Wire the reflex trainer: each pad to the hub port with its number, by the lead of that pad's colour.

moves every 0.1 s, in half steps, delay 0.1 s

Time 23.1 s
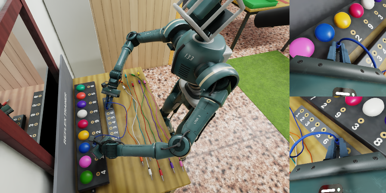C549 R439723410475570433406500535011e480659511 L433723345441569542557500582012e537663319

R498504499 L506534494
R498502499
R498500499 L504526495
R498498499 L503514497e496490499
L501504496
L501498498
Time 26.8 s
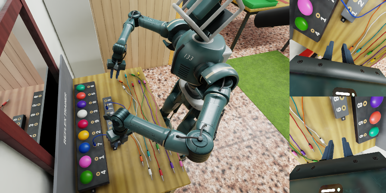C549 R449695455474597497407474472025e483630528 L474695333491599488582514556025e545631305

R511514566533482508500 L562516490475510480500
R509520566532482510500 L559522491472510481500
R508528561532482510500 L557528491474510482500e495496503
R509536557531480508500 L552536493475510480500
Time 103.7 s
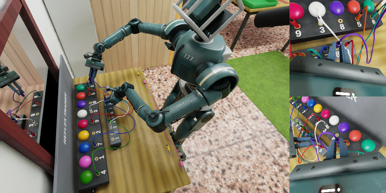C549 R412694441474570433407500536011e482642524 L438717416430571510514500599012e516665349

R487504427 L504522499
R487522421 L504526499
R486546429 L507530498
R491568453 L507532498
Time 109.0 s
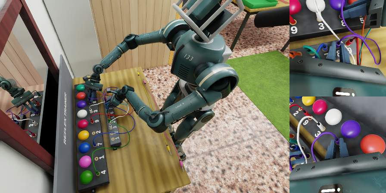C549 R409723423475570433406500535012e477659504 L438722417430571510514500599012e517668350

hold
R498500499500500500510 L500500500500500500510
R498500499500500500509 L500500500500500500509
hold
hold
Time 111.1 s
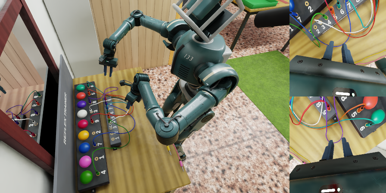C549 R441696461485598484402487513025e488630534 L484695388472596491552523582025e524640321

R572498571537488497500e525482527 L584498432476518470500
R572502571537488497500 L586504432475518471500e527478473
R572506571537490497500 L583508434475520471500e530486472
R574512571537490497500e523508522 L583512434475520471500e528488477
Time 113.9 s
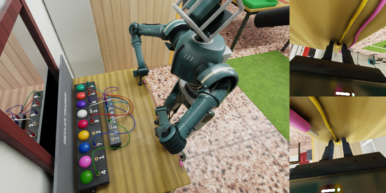C549 R488734505484571569403500476025e484649525 L537733345521571432595500530025e529653320

hold
hold
hold
hold
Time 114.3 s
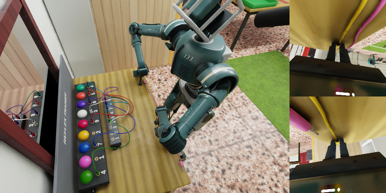C549 R488733505484571569403500476012e484649525 L537733346521571432595500530012e529653320

hold
hold
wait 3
R503500499
hold
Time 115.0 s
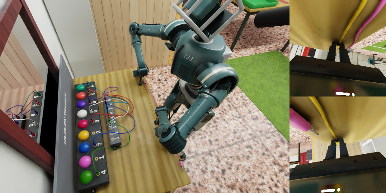C549 R488733505484571569403500476012e484649525 L537733345521571432595500530012e529653320

hold
hold
R500488500 L500490500
R499474497 L497478501
R495450490494500500500 L493456502503498503500
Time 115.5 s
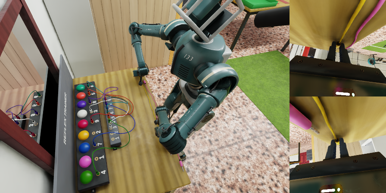C549 R488731505484571569403500476012e484648526 L537731346521571432595500530012e529651320

R491430482487502500500 L487440502510496507500
R482416465479506502500 L476426503517494512500
R472414447472510502500 L463420505522490515500
R464420432468510503500 L450422507526488518500
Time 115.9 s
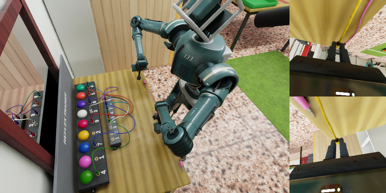C549 R485715498485580558402496481012e488638533 L532716347518579442594504534012e534640312

R461430423466510502500 L441428509527488521500
R459440416466510502500 L434436511527490521500
R456448411466510500500 L425442512527490521500
R453454408466510502500e482474478 L421448513528490519500e528464485
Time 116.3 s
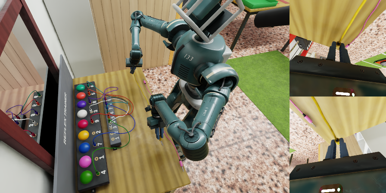C549 R477703483487591540401491488012e487633533 L521704348510590458590509542012e542631307

R451460407466510502500e480478475 L416454514530488520500
R452464406466510502500e478482468 L414460513529488522500
R452468404466510502500 L414466515527488521500
R451472401466510502500 L412472515527490521500
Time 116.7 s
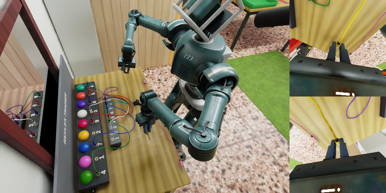C549 R467694463488598518401489498012e483629527 L503695351499597477585512552012e546625305

R451476401466510502500 L409476516527490521500
R449478401464510501500 L409478516529488522500
R449480401463510503500 L409482516529488522500
R449482401463510503500 L407486515529490522500
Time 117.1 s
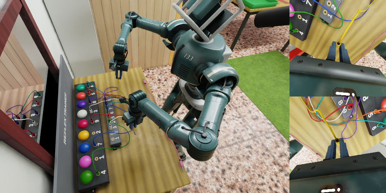C549 R455689440487599492401488510012e477629518 L482689355484599499577513562012e545626305

R451486401466510502500 L407492517527490521500
R449488401466510502500 L406498519527488521500
R449490401465510504500 L409506518527488521500
R450494399463510503500e485518454 L414520520529488522500e477528514
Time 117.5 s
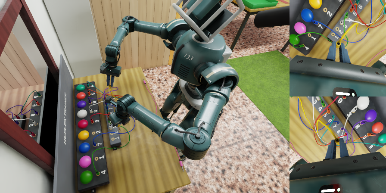C549 R444686419484594469403490520012e473633508 L463688359470594516570510570012e541631307

R450498399464510501500 L423538520529488522500
R449502401466510502500 L448562519529490522500
R450510403465510504500 L476580516527490521500
R459526416465510504500 L501582511527488521500
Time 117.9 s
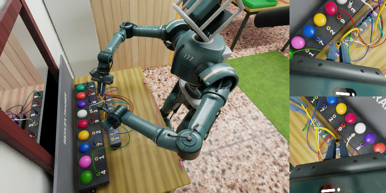C549 R434686398480583448404495529012e471638497 L451700362454583532563505577012e540641309

R468538436466510502500 L514574509527488521500
R481540467474508502500 L515552505520492517500
R493534489482506503500 L511532504514494510500
R500520500491504501500 L505514504
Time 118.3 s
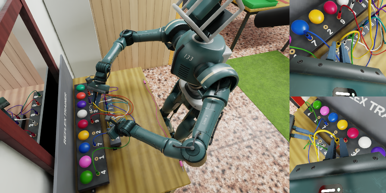C549 R429693390475571435406499535012e472647494 L453711363443572540558501582012e547650307

hold
hold
hold
hold
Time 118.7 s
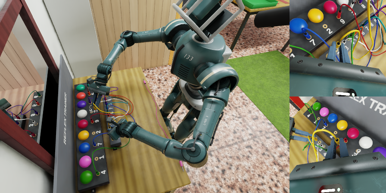C549 R429694390475571434407500536012e472648495 L453712364442571540557500582012e547650307

hold
L504502499
L506506500
L504512499
L502516501502500501500
L500520500
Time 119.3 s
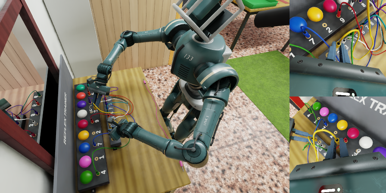C549 R429694390475571434407500536012e472648495 L454713364442571540557500582012e548651306

L500520500
L502516501
L500510500
L500506500
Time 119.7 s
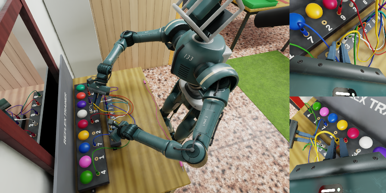C549 R429694390475571434407500536012e472648494 L454717364442571541557500582012e548653307

hold
hold
R497500489 L500504500
R495498475 L500508500
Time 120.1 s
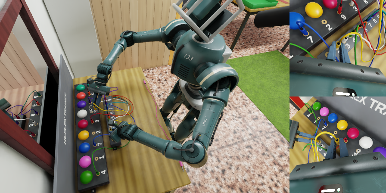C549 R429694390475571434407500536012e472648495 L454718364442571541557500582012e548653307

R493498454 L502514501
R490498438 L503518499
R490504426 L503524499e495502503
R488514425 L503528497
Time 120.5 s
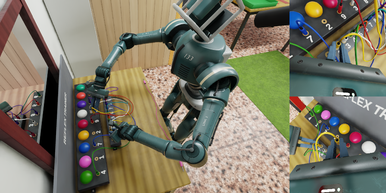C549 R428694379475571434406500535011e471648481 L455719364442570541557500582012e547653307

R489534434 L505526497
R491552449498500499500 L505532497
R493568469 L505538497497500495500
R494570486 L505542497
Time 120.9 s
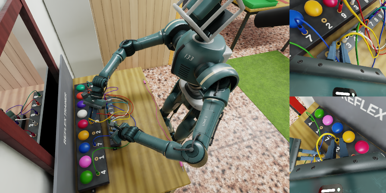C549 R426702367475571434406500535011e474654468 L455720363440569542557500582012e548654308

R497558497 L505544497
R498538499 L505540497
R498518499
hold
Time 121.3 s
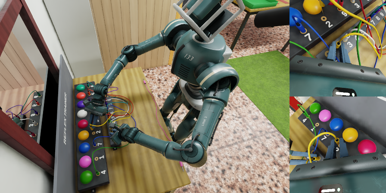C549 R426712366475570433406500535011e476658466 L455722364440569542558500582012e547655308

hold
hold
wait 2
R495504496
R493504496
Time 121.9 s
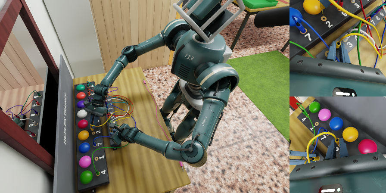C549 R426712366475570434406500535011e476658466 L455722364440569542558500582012e547655308

hold
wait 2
R497506501
R497510503
R495514503
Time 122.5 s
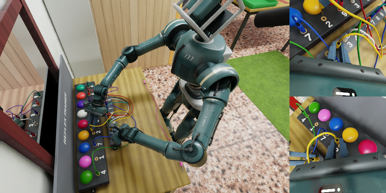C549 R425713366475570434406500535011e476658465 L455722364440569542558500582012e547655308

R496516499
R497518497
R498520499
R498518499
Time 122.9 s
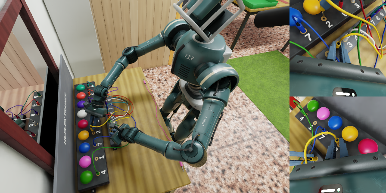C549 R425715366475570434406500535011e477660465 L455722364440569542558500582012e547655308

R499514497
R496510499
hold
hold
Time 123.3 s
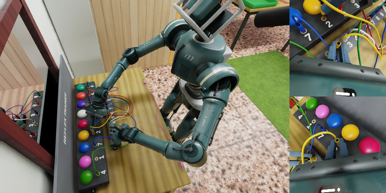C549 R425717366475570433406500535011e478661464 L455722364440569542558500582012e547655308

R496510501 L505538497
R497516501 L505540497
R497524501 L503532497
R497530503 L503522499
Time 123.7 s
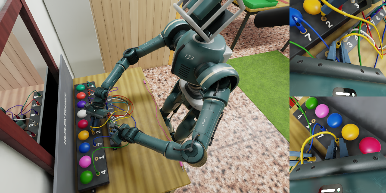C549 R426718366475570433406500535011e478662464 L455722364440568542558500582012e547655308

R497536503 L502516501
R498538506 L500512500
R498540506 L500510500
R498542506 L500508500
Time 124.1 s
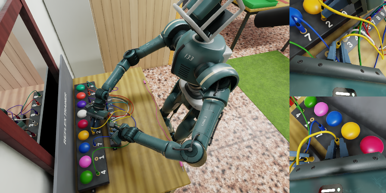C549 R426722366475569432406500535012e479664463 L454722364441570541557500582012e547655308

hold
hold
R498524506 L500504500
R497516503 L500502500
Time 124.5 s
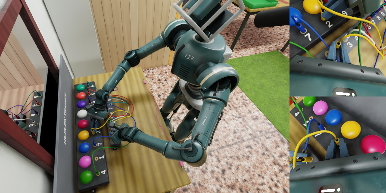C549 R426723366475568432406500535012e480664463 L454722364441570541557500582012e547655308

R497510501 L500500500
R496504501
R496502501 L500498500
hold
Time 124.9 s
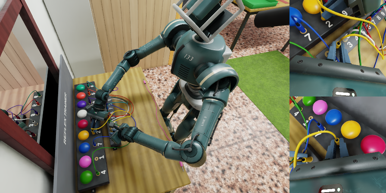C549 R425723366475570433406500535012e479663463 L454722364442570541557500582012e547655308

hold
R500500500500500500500 L500500500500500500500
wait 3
R500500500500500500510 L500500500500500500510
R500500500500500500509
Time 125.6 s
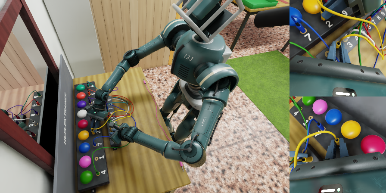C549 R425723366475570433406500535012e479663463 L454722364442571541557500582013e547655308

hold
hold
R499498502 L503498499
R500490506 L506492495
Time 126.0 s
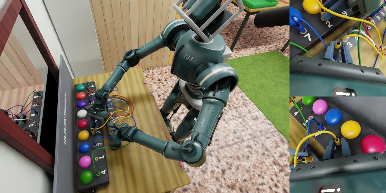C549 R425723366475570433406500535021e479663463 L455722364442571541557500582022e547654308

R505478518502500501500 L513480491499500497500
R515460534508500500500 L523464486494502494500
R524446551515496500500 L536450480488504492500
R534438565523492499500 L546444474483508488500
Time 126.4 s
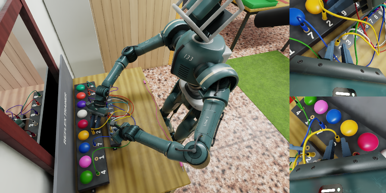C549 R427716371475572436406499535021e476660469 L458717361444573539558501581022e549652306

R543442576530490499500 L557444472478510483500
R549448580532490497500 L563448471475510480500
R552456583532490497504 L568454471475510480506
R555462586534488498500 L570460469475510480500
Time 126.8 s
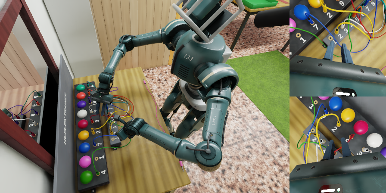C549 R437703389480585452404493527021e471646486 L472704355457586528564507576024e557641301

R559470587534488498500 L575466469475510480500
R560474590534490498500 L577472469473510479500
R560480590534490498500 L578478470473510479500
R560484590534488498500 L581482469475510480500
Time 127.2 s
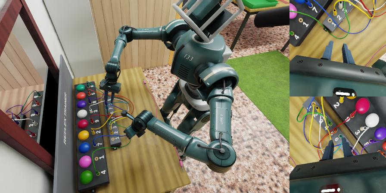C549 R450697407484595472402488518025e471637496 L488697348471595513571511570028e564635298

R560488590534488498500 L583486469475510480500e532478491
R562492590534490498500e505466533 L583490469475512480500
R562496590534490498500 L583494469475510480500
R561498592534490498500 L583500469473510479500
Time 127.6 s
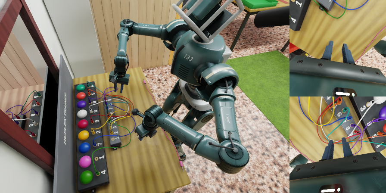C549 R461695423485598491401486509025e471633501 L503695343483599500577513563028e569632297

R561502592534490498500 L581504469473510479500
R562506590534488498500 L579508468475510480500
R562510590534488498500 L577514467475510480500
R562514590534490498500 L571520466475510480500
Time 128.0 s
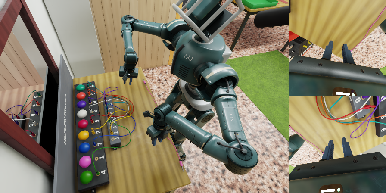C549 R475696444486598515401486496025e474629508 L522696335498598480583512554028e577632296

R560518590534490498500 L564526463474510482500
R561524588534490498500 L560536462473510479500
R558530585534490498500e500512500 L558546461473510479500e498510499
R555538580532490497500e498518493 L559554466474510482500e495516503
